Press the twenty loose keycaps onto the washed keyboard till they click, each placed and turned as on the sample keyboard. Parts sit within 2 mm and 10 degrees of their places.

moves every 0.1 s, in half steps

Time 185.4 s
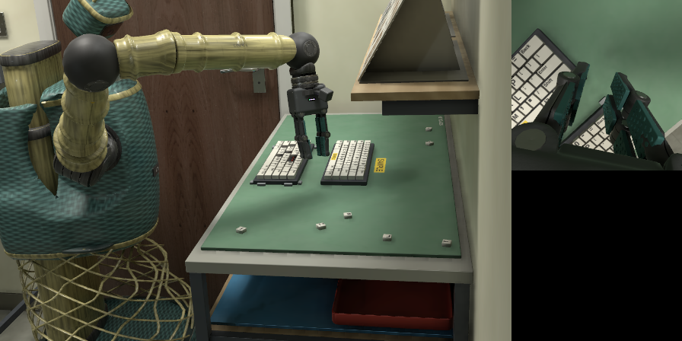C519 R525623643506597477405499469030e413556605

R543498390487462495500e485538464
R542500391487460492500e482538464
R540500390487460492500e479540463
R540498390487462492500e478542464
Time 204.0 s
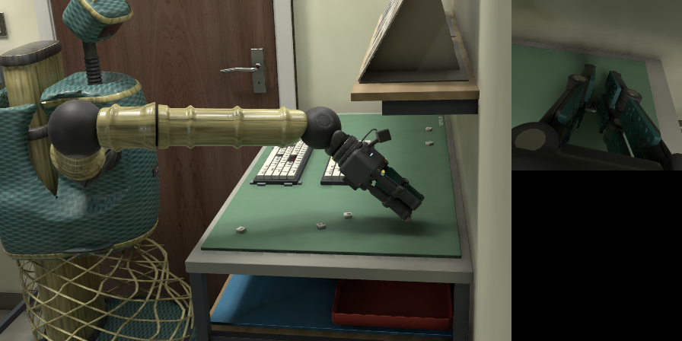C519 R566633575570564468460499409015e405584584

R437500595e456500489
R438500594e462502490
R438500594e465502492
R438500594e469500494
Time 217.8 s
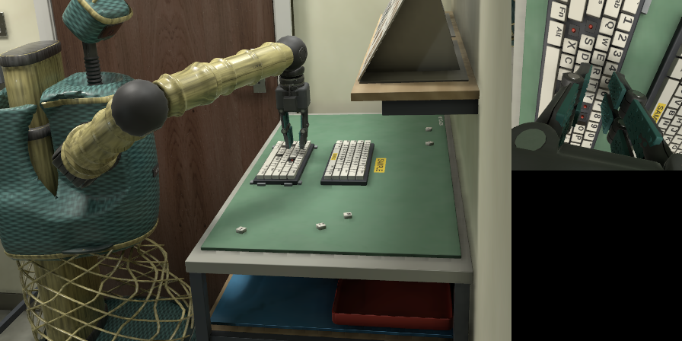C519 R517631693501600506597501477024e435579600

R563454535515536494500
R591468544520550491500e535482534
R607482553521556488500e544488540
R612492557521556485500e545486544
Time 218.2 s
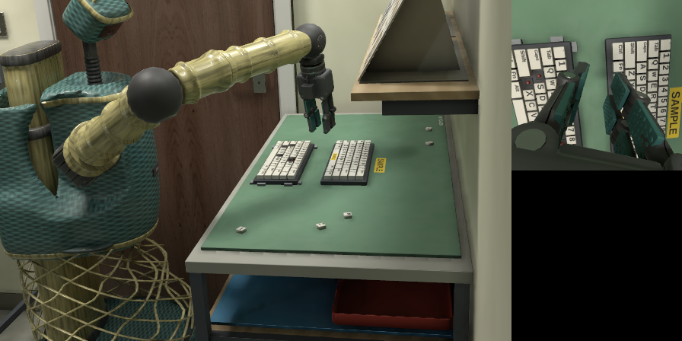C519 R535624701511598517584500446030e442575608

R610496558519558482500e542484547
R610496558518558480500e542480551
R610498558517558479500e541472559
R609496556515560475500e539466568
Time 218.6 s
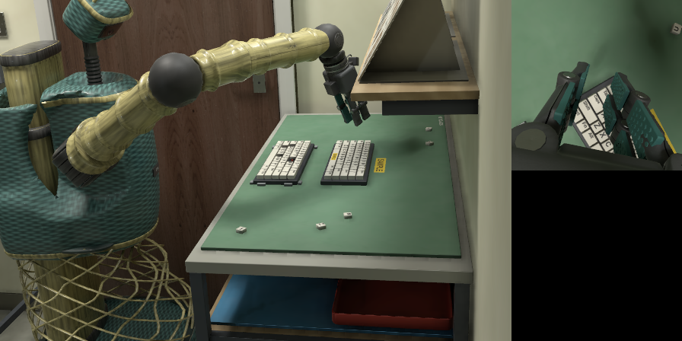C519 R562623715535592520549500413030e452570619

R606496556511560473500e541462581
R606496558508558473500e544456596
R605498561505558472500e548454615
R602500561502558472500e549458631
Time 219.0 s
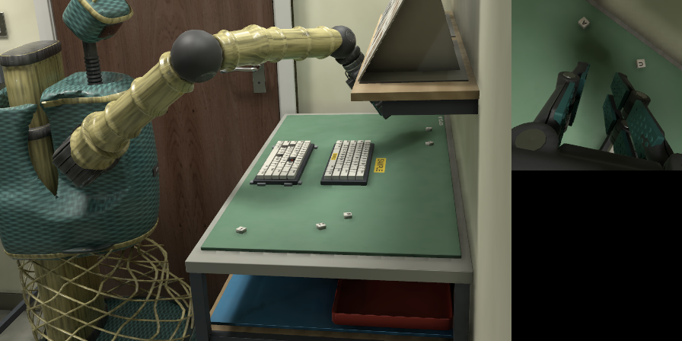C519 R585622726557582503508499400030e462562640

R600512560500558471500e554470645
R599524558496556473500e563496648
R592536556495554475500e567520650
R583542550493550476500e562532649
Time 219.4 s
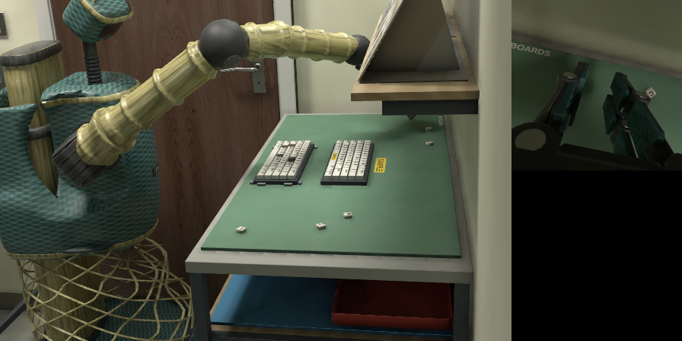C519 R605628738567571476467499406030e476561671

R558532538492538481500e543530619
R531518524494524487500
R513506508
R504502502
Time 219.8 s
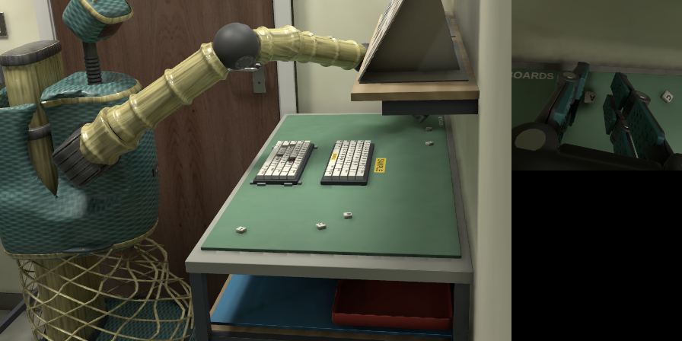C519 R612631742567565463453498412030e483566689

hold
hold
R508508497502494503500
R516514491504488509500
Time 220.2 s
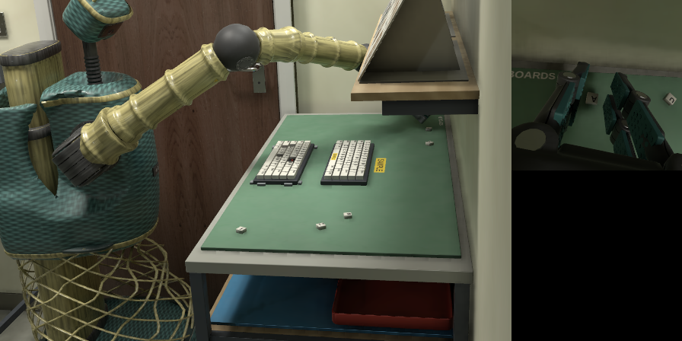C519 R613632742567566466456498410030e483567688

R520522486505486511500
R516522491504488509500
R508516497503492505500
R503512501
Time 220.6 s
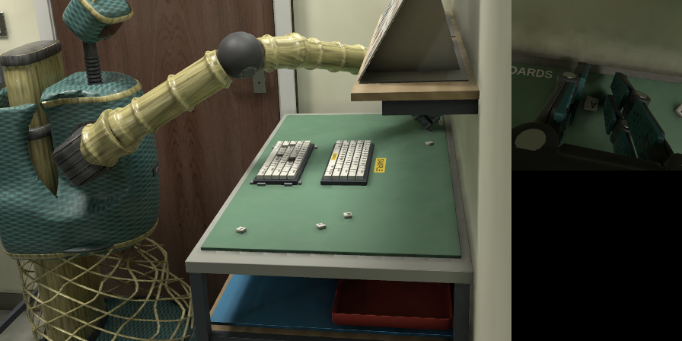C519 R616636740565571473463498407030e485571684

R500504500500500500500
hold
hold
R499498498500500500481
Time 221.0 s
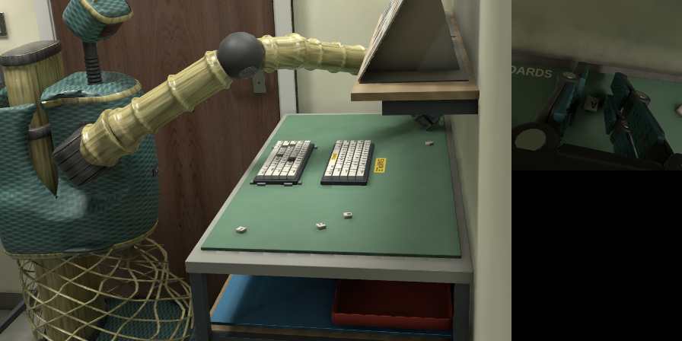C519 R616637740565571473463499407030e485571684

R500500500
hold
hold
hold
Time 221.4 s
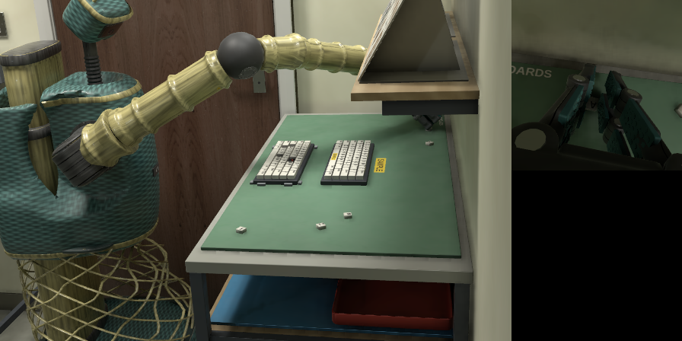C519 R616637740565571473463498407016e485571684

R500500500500500500494
R500502500
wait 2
R497488499
R492474498e493490493
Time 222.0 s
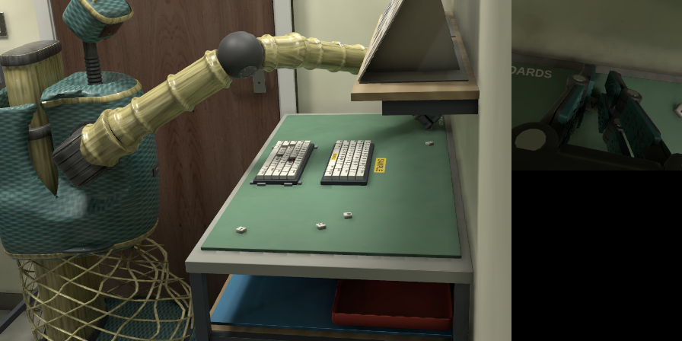C519 R616635740565571473463498407015e485571684

R471462496e481476479
R447464490e469460466
R420472487e458448453
R402484485e451444446
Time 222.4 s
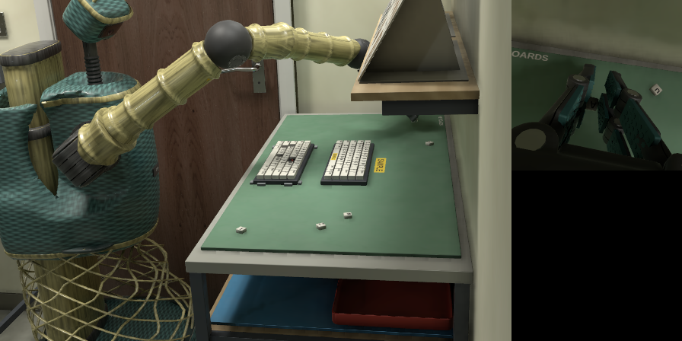C519 R602629738566570473463499407015e478562677

R397494484e449448448
R395498482e449454450
R395500482e447458451
R394502483e448460453
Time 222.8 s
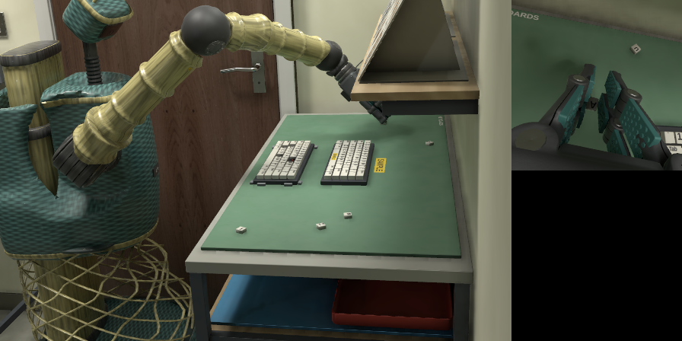C519 R580628734566570473463499407015e467552666

R395510482e452466458
R401520483e458474463
R419528485e471484472
R440530490e482492481
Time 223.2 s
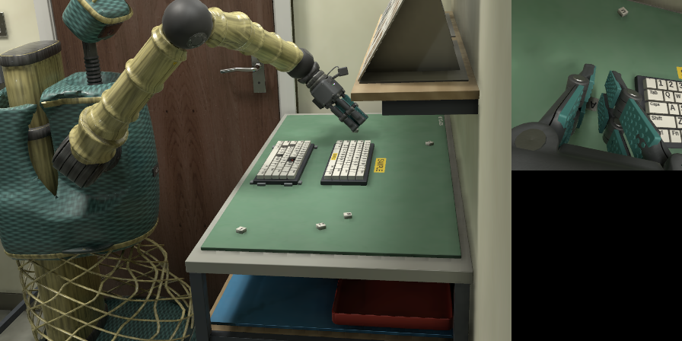C519 R562632731566570473463499407015e458546658

R468528495e494500492
R487522499e502502499
R496512501e506502501
R498506501
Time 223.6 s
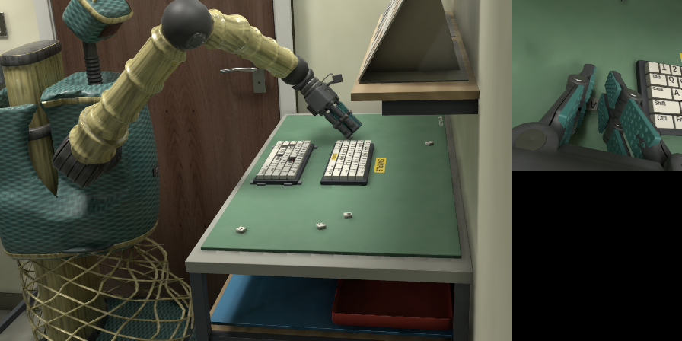C519 R557636731565571473462499407015e457546656

hold
hold
hold
R500500500500500500514
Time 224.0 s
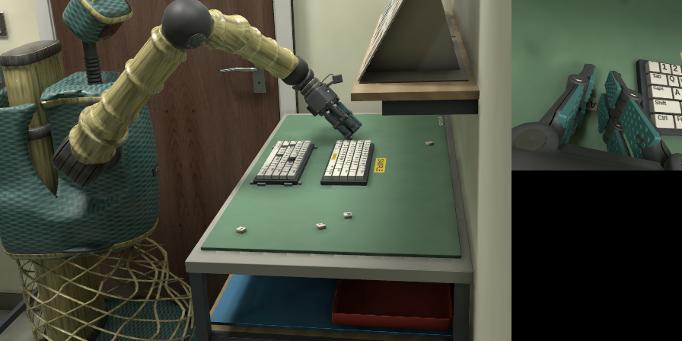C519 R557637731565571473462499407015e457546656

hold
hold
hold
R498498501
R498488501
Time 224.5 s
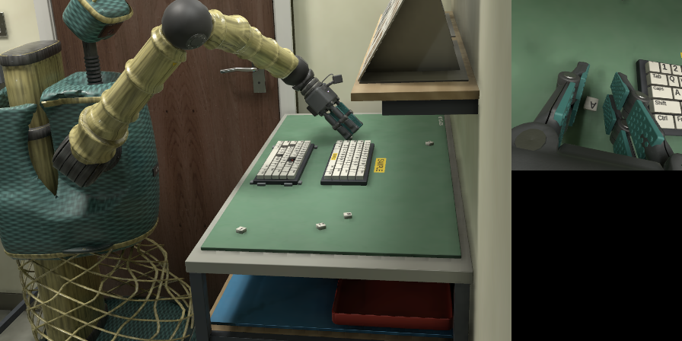C519 R557637731565571473462499407030e457546656

R500478500500502500500
R502472499503512505500
R502472499505526511500
R503476498511546519500e519502538
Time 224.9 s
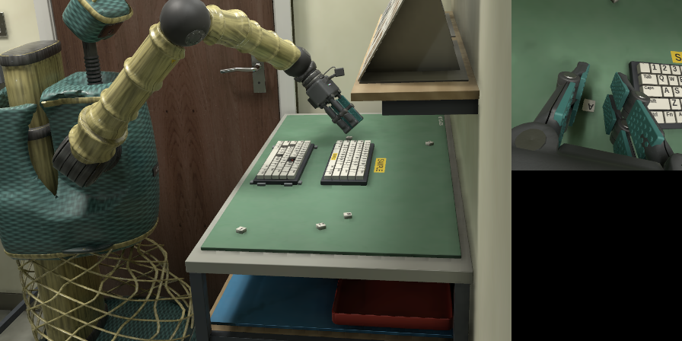C519 R557631730559574468454499411030e457544659

R504478495518564526500e531514542
R502488492525574529500e536522538
R499496491530576526500e537526526
R497504492532576522500e532530507
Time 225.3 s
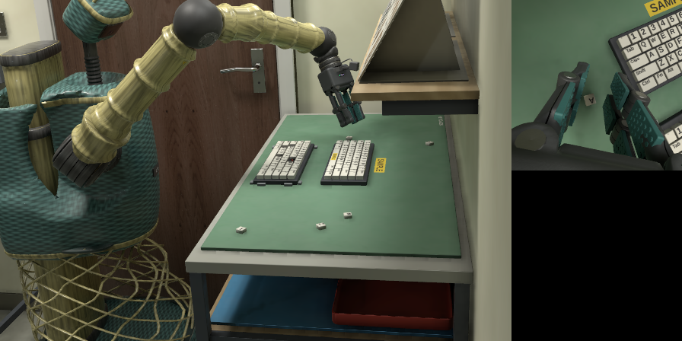C519 R558628729529587460420500440030e463548666

R496506491533576516500e523528491
R493506493536576509500e512524475
R491506494538576506500e500520458
R491512494536572499500e492516450
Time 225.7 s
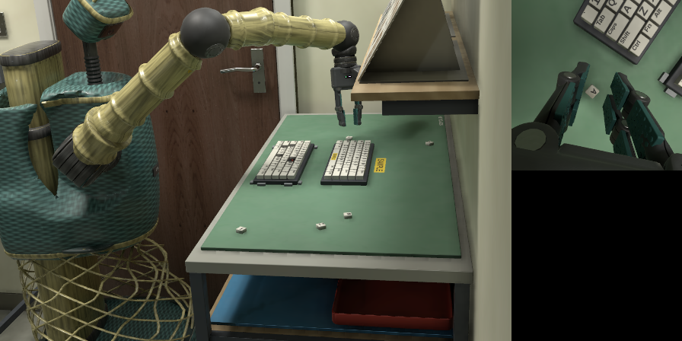C519 R556629728501597477400500493030e466553661

R491518497532564497500e485510447
R493516500524546496500e486506459
R496510501514526495500
R498506501506512498500
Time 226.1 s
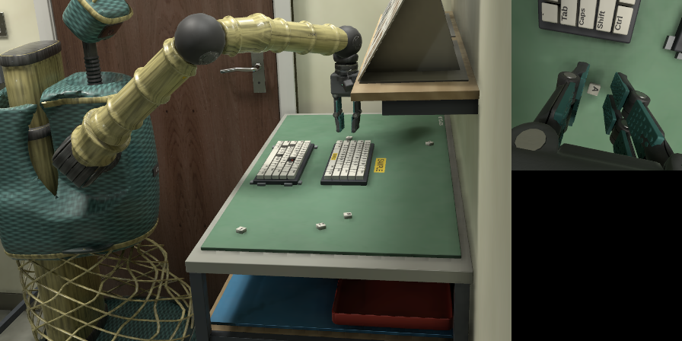C519 R555633727499600497406500534030e464555653

hold
hold
hold
R498508501
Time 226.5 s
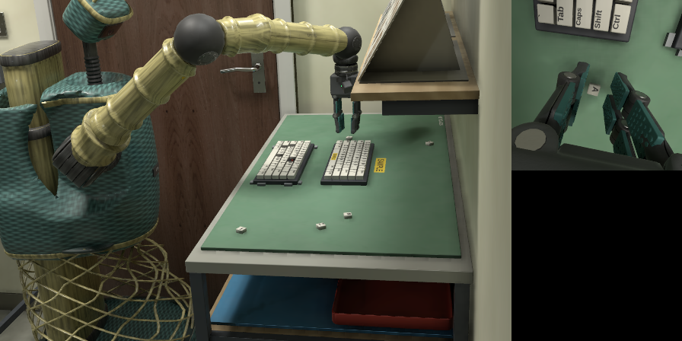C519 R555634727499600499407499537030e464555653

R498518501
R500526500
R500526500
R500520500
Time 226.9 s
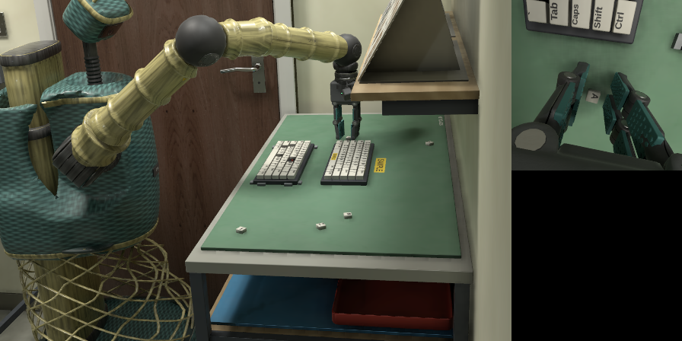C519 R555638727499600499407499537030e464556653

R500512500
R498506501e503506493
hold
R500500500
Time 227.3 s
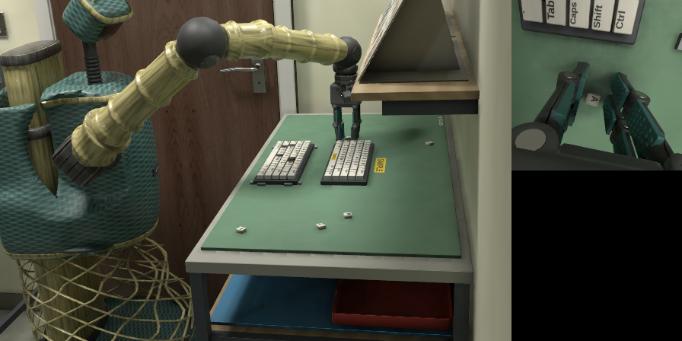C519 R554640727499600499407499537030e465557652

R500500500500500500481
hold
hold
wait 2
R501498502500500500494
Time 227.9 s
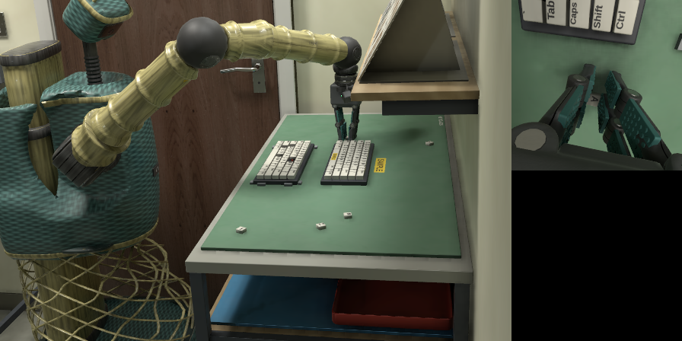C519 R554640727499600499407499537016e465557652

hold
R500500500
hold
hold
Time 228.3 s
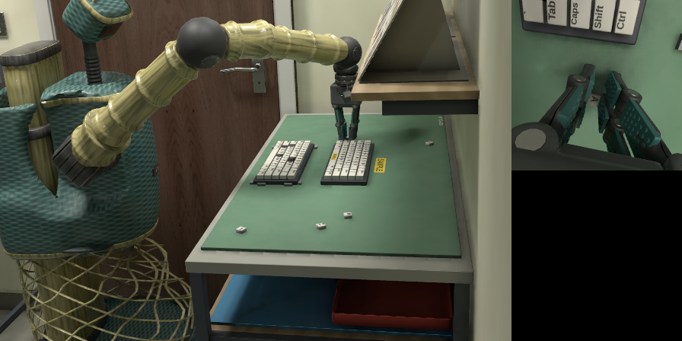C519 R555640727499600499407499537016e465557652

hold
R498484501
R497470499499492498500
R491458494499470498500e489498484
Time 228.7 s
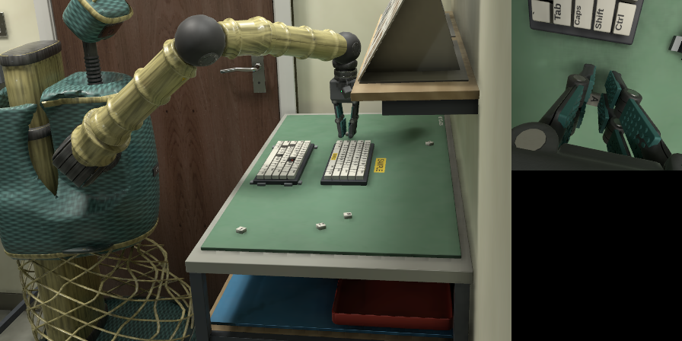C519 R554637727499600499406500535016e464555652

R486454487500444500500e490508468
R479460480501422502500e490516458
R474470479501410502500e490522454
R470486482500406500500e494528453
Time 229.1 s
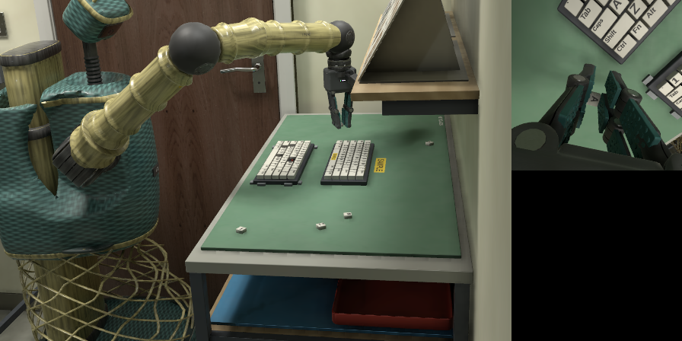C519 R550629724500600499402499482016e462558644

R470494484500404500500e495530455
R468498486498402501500e497532456
R467500487498402501500e496532459
R466502489500404500500e496532462
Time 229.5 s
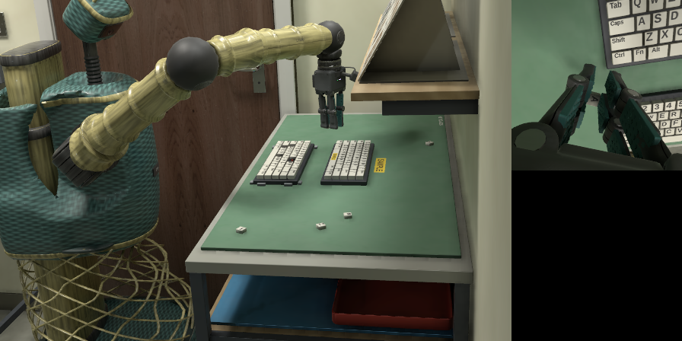C519 R542628720500600499446499416016e460565634

R463500489501404502500e496532462
R462500490498404501500e495530465
R458500492498404501500e493530466
R454500493498404501500e492530464
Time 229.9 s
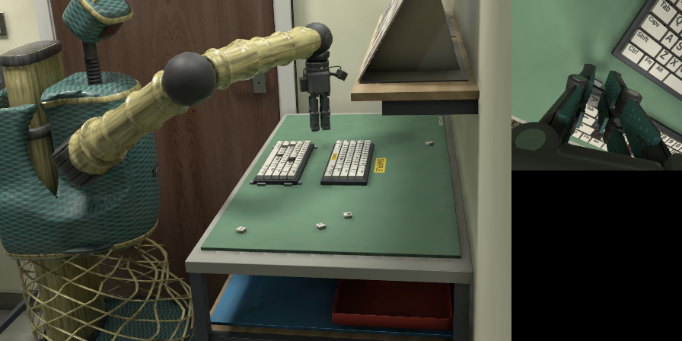C519 R533628718500600499516499401016e459572626

R453498491501402502500e491530465
R452500490501404502500e489530464
R449504489500404500500e488532465
R449510489498406501500e489532466
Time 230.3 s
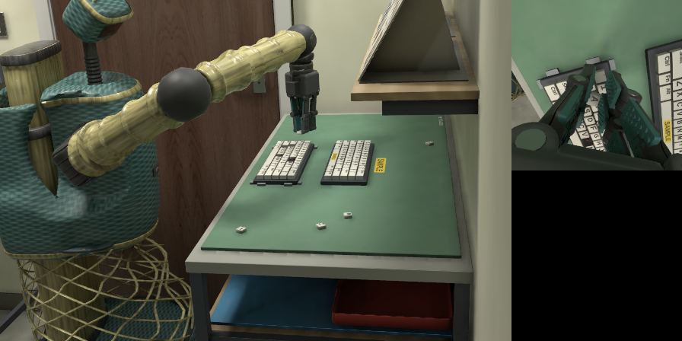C519 R523629716500600499577499437016e456578618

R450520488498412501500e490536468
R464524491499430503500e493532473
R475524493501452502500e496526481
R488522496501476502500e499518488
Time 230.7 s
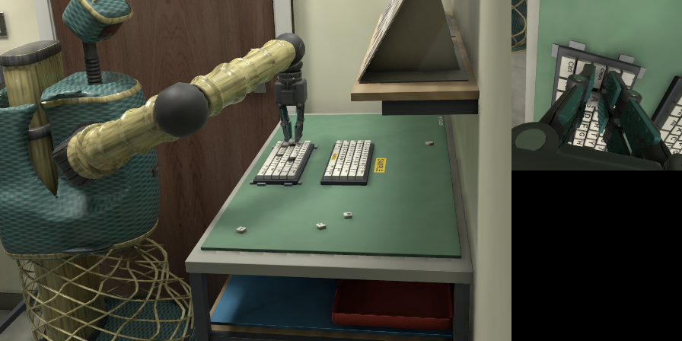C519 R516633714499600499597500476016e455585612

R496518501500492500500
R498512501
hold
R500500500500500500500
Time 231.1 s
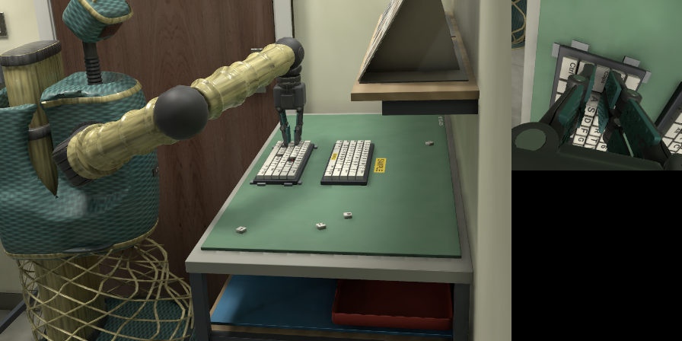C519 R515636714499600499598500479016e455586611

hold
hold
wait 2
R501500502500500500510
hold
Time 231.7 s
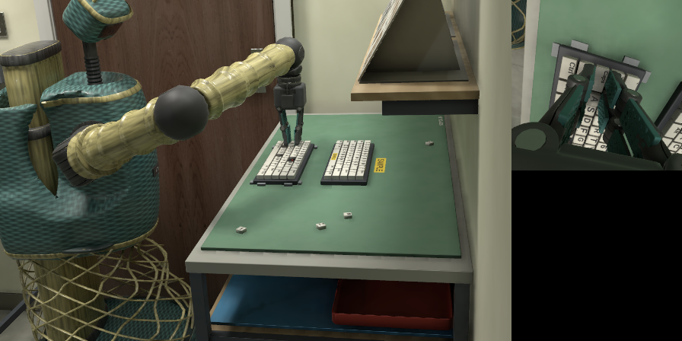C519 R515636714499600499598501479016e455586611

hold
hold
R500498500500500500495
R500494500
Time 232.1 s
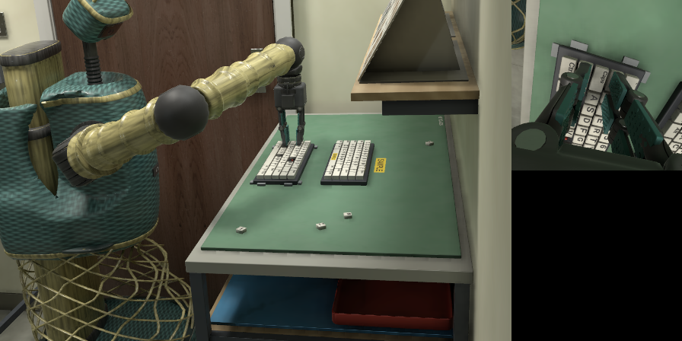C519 R515636714499600499598501479022e455586611

R499490503504500499504
R500490507511500498500
R500494507512500496500
hold
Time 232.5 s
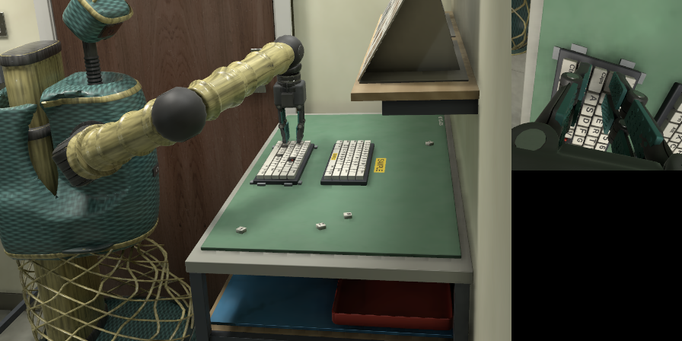C519 R515634715501600505598500479026e453587609

hold
hold
hold
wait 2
R500500500500500500474
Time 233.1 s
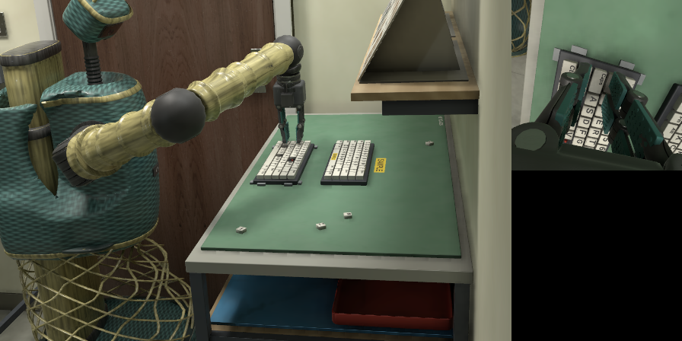C519 R515634715501600506598500479026e453587609

hold
hold
hold
R501502502
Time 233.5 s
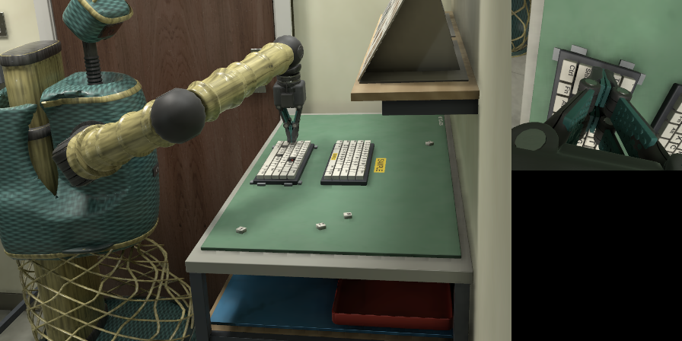C519 R515634715501600506598500479000e453587609

R501510502
R498516501
R498520501
R500526500e505516497
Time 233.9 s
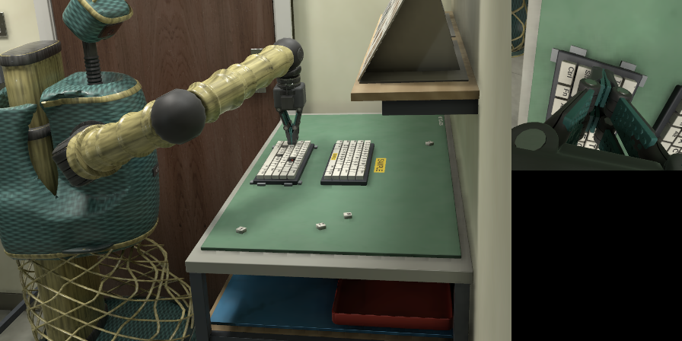C519 R515636715501600505598500479000e453588609

R500534500e507522495
R500536500
hold
hold
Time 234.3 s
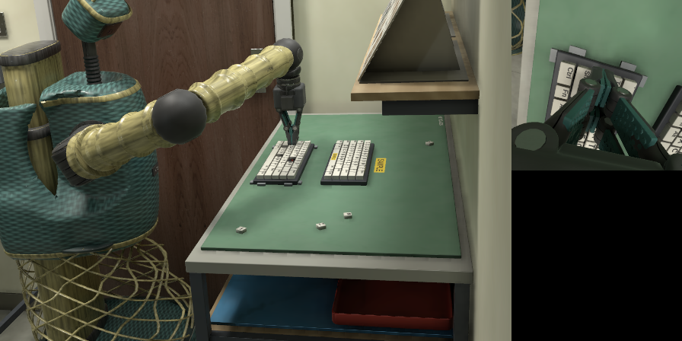C519 R516636715502600504598499479000e454588609

R500508500
R501484502506502501524
R514472500510508500500
R532468497517516496500e492508488
